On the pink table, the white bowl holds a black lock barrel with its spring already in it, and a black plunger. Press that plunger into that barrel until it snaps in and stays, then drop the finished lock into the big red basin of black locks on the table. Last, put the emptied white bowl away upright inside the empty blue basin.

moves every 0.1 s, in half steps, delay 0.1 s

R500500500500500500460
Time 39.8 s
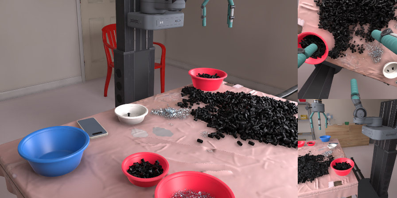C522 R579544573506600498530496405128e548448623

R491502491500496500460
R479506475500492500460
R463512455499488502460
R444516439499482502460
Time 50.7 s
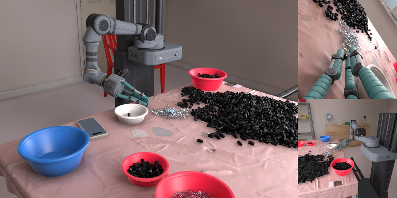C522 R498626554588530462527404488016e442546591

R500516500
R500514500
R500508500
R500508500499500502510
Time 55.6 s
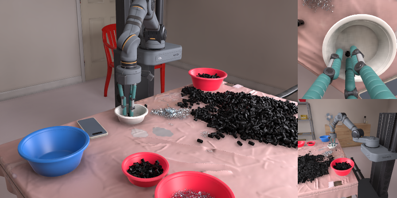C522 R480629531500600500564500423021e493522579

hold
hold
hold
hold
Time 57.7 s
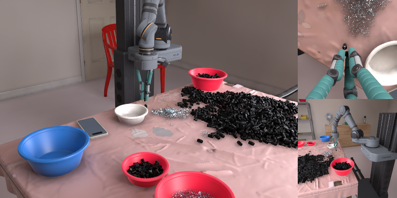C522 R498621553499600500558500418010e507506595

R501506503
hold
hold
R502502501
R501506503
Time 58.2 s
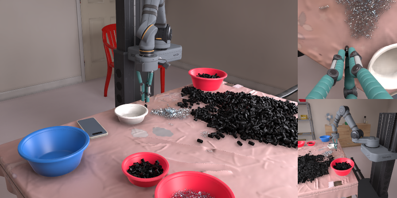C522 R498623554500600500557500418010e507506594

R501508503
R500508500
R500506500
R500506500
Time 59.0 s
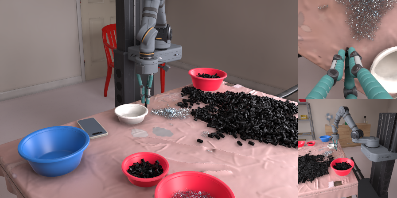C522 R498626555500600500557500418010e506507593

R501516498
R501522498
R500526500
R501522503
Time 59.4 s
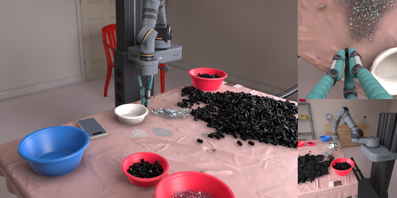C522 R498628554500600499557499418010e506508592

hold
hold
R500508504
R500498504
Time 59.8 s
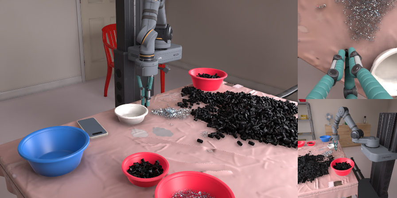C522 R498628554500600499557499418010e506508592

R500486504
R501480503
R502476501
R500476500
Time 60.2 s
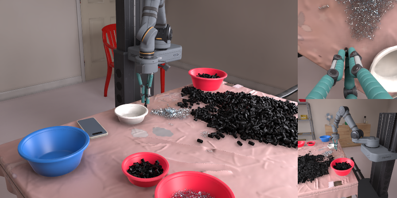C522 R498624555500600500557500418010e507506594

R500484500
hold
hold
hold
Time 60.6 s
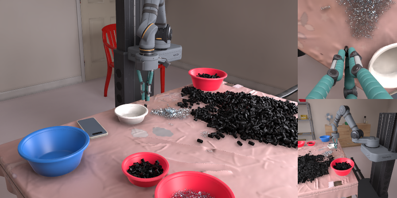C522 R499622555500600500557500418010e507506595

R512504507
R526508516
R535516523
R537522524
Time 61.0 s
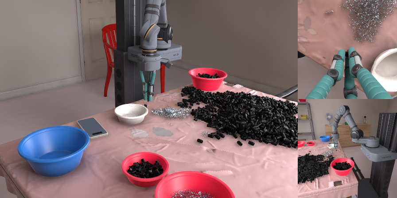C522 R503623557500600500557500418010e510505596

R527526517
R513528509
R504524505
R500518500
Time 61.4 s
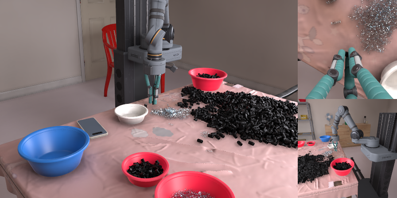C522 R507629560500600500557500418010e512506595

R500510500
R500502500500500500511
R500500500
hold
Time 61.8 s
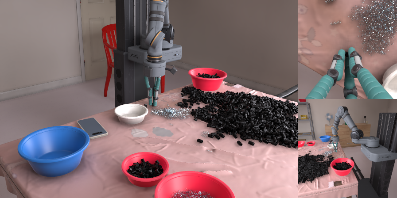C522 R507630560500600500557500418015e512508593

hold
hold
R498500504
R499498506
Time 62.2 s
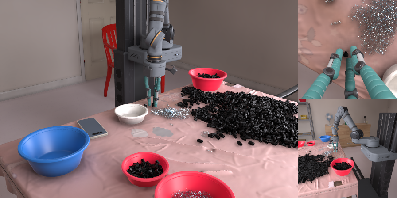C522 R507630560500600500557500418021e512508593

hold
R499500502
hold
hold
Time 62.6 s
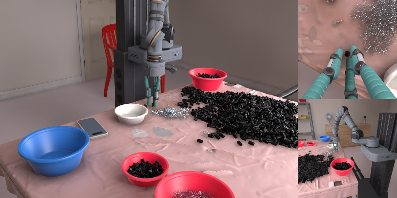C522 R506630561500600500557500418021e512507594

R502500501
R502500501500500500478
hold
hold
hold
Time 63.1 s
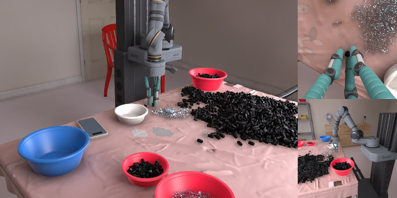C522 R507630561500600500557500418012e512507594

hold
hold
hold
hold
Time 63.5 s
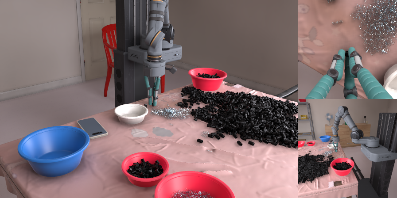C522 R507630561500600500557500418011e512507594

R500480500
R496464498
R479464489500496500500
R461478475500492500500
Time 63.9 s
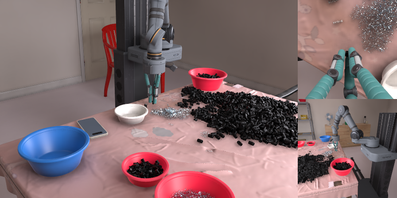C522 R506625561500600500558500418010e511505597

R459490471500490500500
R467496478500492500500
R482498488
hold
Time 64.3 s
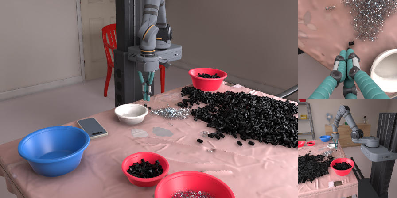C522 R498623555500600500563500422002e506506595

hold
hold
R500500500500520500518
R500502500500540500500
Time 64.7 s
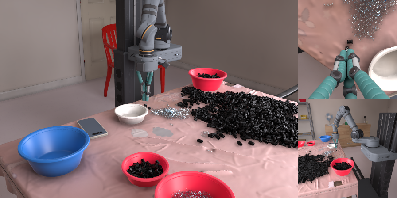C522 R498623555500600500561500421002e507506595

R502502501500552500500
R502502501500558500500
R500502500500558500500
R500504500500550500500
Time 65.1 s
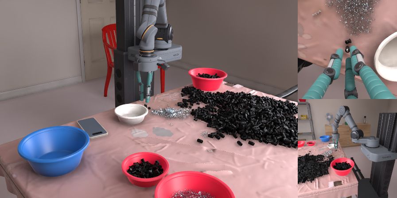C522 R498623555500600500525500403020e508507595

R500514500500530500500
R500524500
R500526500
R500522500
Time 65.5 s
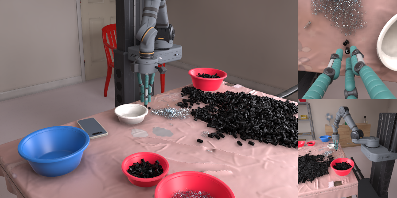C522 R498627555500600500507500400020e508509593

R500516500
R500510500500500500489
hold
hold
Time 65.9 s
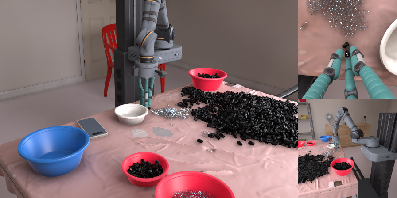C522 R498630555500600500507500400017e507510592

hold
hold
R500500500500500500496
hold
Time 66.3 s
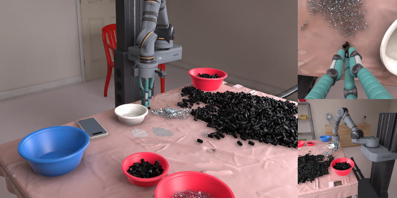C522 R498630555500600500507500400012e507510592

hold
R502486501
R507474504
R525478518
